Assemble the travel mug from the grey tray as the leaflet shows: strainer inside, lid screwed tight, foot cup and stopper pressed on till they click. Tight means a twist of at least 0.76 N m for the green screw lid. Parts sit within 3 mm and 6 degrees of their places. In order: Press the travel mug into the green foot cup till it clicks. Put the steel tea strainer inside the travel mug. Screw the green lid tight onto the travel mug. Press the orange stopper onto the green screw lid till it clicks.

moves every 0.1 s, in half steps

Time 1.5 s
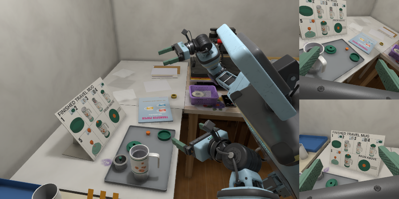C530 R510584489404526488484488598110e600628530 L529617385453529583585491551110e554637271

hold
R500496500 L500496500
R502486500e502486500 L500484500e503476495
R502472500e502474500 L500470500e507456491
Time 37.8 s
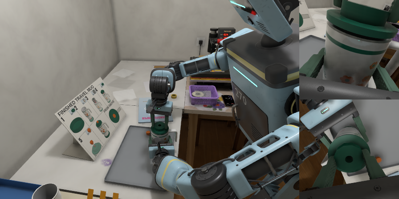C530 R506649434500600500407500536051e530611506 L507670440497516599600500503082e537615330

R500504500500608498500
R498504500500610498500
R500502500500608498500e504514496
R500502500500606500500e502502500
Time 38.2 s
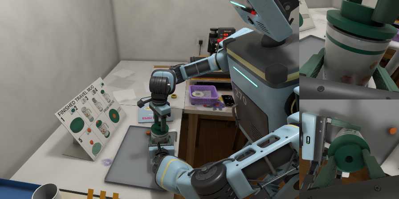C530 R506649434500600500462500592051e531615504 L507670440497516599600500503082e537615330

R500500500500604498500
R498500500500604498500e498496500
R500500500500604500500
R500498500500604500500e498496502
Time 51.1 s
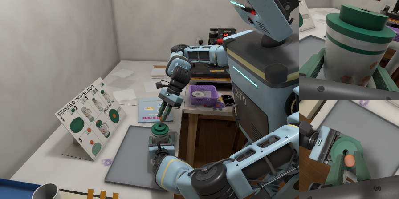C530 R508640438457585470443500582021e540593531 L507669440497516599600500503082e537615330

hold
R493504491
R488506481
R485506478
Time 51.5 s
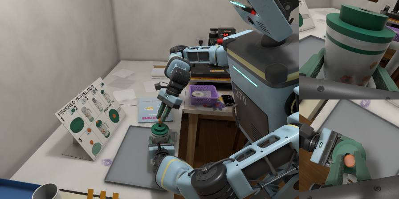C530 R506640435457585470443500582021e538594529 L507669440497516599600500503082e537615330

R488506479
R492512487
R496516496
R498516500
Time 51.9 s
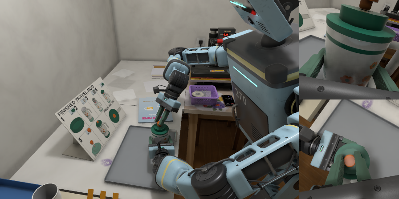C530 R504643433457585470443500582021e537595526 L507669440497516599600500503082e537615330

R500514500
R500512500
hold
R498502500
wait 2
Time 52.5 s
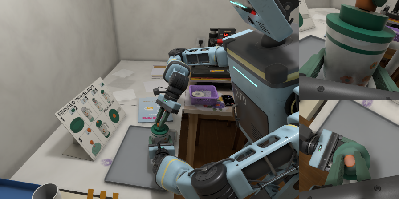C530 R504645433457585470443500582021e537597526 L507669440497516599600500503082e537615330

R498514500
R500524500
R500532500
R498538500
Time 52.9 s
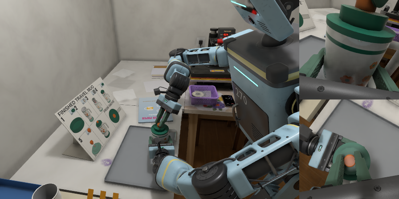C530 R505645433456584470443500582021e537597527 L507670440497516599600500503082e537615330

R498538500
hold
hold
hold
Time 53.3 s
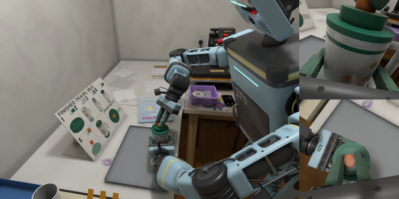C530 R505646433455584469443500582022e538598527 L507670440497516599600500503082e537615330

R498522500e493498495
R498510500e493492495
R498502500
R498498500
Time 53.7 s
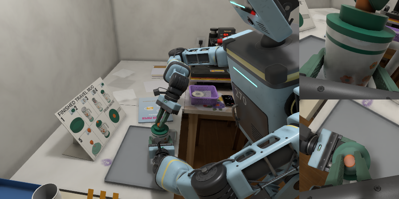C530 R505646433457585470443500582021e537597526 L507669440497516599600500503082e537615330

hold
hold
R498498498500500500529 L500506498500500500516
L500504498
R500500500
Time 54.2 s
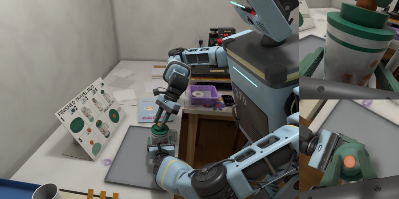C530 R504645433457585470443500582034e537596526 L507670440497516599600500503095e537615330

R502498502500500500539 L502498496
R506476503 L503494473
R509450505 L502490445
R511430507 L502482425
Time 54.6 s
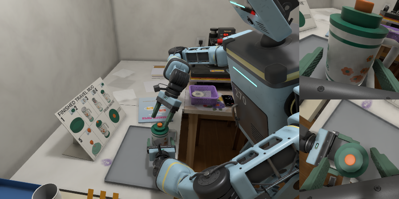C530 R505641433457585470443500582080e537594527 L507669436497516599600500503098e538614324

R513420509 L503472419e509458435
R515416510 L505458423
R515416510e499448506 L504448431
R513426509e500450504 L504444445
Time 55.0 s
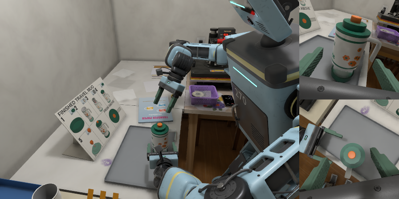C530 R508621436457585470443500583080e536584529 L508660417497516599600500503098e541604309

R511440507 L501448460
R507466505 L502470480
hold
hold
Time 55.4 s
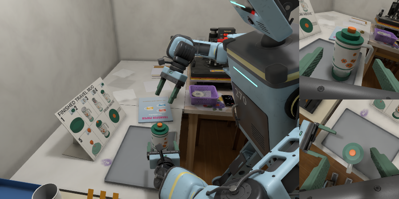C530 R510612437457585470443500582080e537579529 L508653411497516599600500503098e542598304

R498500500 L498500500
hold
hold
hold
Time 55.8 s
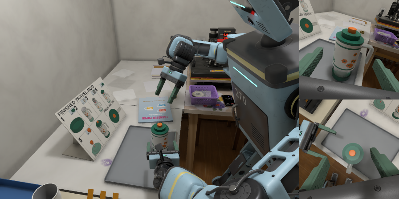C530 R510612437457585470444500583080e537578529 L508653411497516599600500503098e542598304

hold
hold
hold
hold
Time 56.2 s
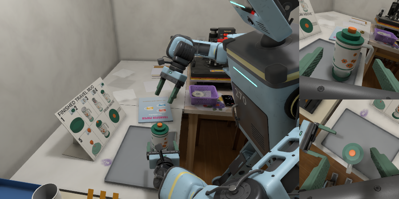C530 R510612437457585470444500583080e537578529 L508653411497516599600500503098e542598304

hold
hold
hold
hold
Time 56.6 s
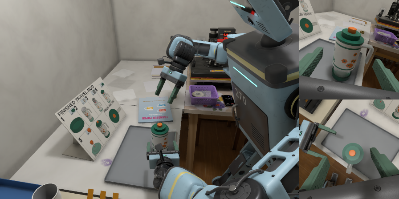C530 R510612437457585470444500583080e537578529 L508653411497516599600500503098e542598304

done
